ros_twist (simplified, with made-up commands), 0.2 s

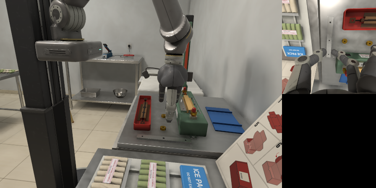R 516 -219 108, 0 -5 -100, 2 100 -5, 14, tips 0 -20 176, 30 125 157, 0 17 178, -30 124 157. Base. Camera 471 -794 366, -9 94 -32, 99 11 3

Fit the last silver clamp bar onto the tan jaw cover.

twist: {linear: {x: -0.003, y: -0.005, z: -0.157}, angular: {x: -0.01, y: -0.01, z: 0.07}}
gripper: {position: 0.014}
thumb: {thumb_x: 0.000, thumb_y: 0.000, thumb_z: 0.000}
index: {index_x: 0.000, index_y: 0.000, index_z: 0.000}
middle: {middle_x: 0.000, middle_y: 0.000, middle_z: 0.000}
ring: {ring_x: 0.000, ring_y: 0.000, ring_z: 0.000}
cmd_vel: {linear: {x: 0.000, y: 0.000}, angular: {z: 0.00}}
